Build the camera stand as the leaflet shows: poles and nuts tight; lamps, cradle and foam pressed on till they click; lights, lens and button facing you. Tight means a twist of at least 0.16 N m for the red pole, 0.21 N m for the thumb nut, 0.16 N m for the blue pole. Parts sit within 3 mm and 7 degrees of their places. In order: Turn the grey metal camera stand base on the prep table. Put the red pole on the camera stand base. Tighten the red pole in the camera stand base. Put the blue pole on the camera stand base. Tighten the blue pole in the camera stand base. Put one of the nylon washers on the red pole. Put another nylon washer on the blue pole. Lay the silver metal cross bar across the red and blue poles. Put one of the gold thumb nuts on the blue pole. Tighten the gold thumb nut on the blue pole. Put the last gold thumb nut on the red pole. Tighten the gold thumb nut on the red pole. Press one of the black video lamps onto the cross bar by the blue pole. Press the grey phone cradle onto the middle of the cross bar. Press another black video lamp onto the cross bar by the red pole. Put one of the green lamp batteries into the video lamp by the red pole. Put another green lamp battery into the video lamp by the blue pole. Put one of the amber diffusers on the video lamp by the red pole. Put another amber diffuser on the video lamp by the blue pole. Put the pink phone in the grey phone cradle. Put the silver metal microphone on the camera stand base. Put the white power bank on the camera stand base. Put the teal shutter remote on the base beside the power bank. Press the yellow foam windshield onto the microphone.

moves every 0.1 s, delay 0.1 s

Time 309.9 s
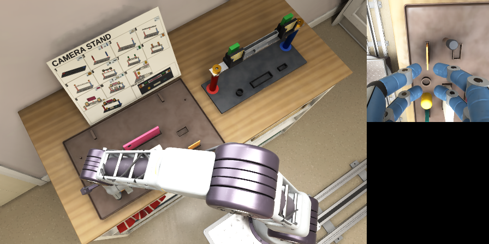C570 R445741285501600500448500586015t518484647i518516646m482516646r482484647e518623269

hold
R500500500500500500500
hold
hold
R502507502
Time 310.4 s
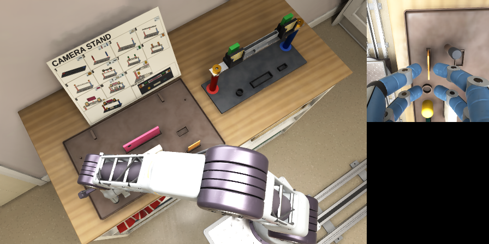C570 R444743284500600500448500586015t518484647i518516646m482516646r482484647e517623269

R504514503
R504522503
R503524502
R501523501
R501517500
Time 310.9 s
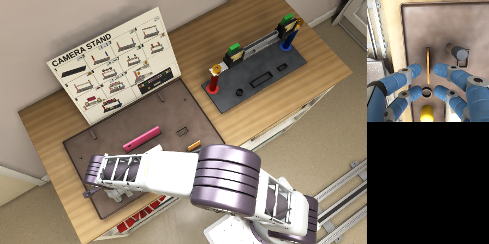C570 R445752286500600500448501586015t518484647i518516646m482516646r482484647e513626270

R500509500
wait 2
R500500500
hold
R497500498
R494500497
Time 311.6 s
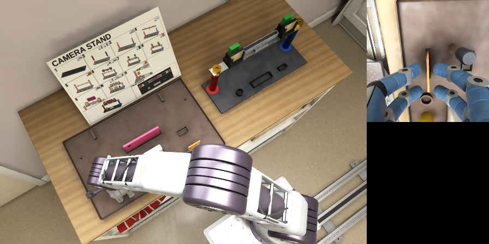C570 R445755286500600500448500586015t518484647i518516646m482516646r482484647e512627271

R495500497
hold
hold
hold
Rt500504500i500497500m500497500r500504500
Rt500505500i500496500m500495500r500505500
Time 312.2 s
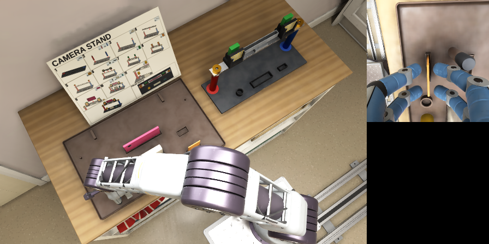C570 R444755285500600500448500586014t518485647i518515646m482516647r482484647e511628270

Rt500506500i500496500r500505500
Rt500505500i500496500m500495500r500506500
Rt500505500i500496500m500495500r500506500
Rt500505500i500496500m500495500r500506500
Rt500504500i500495500m500495500r500505500
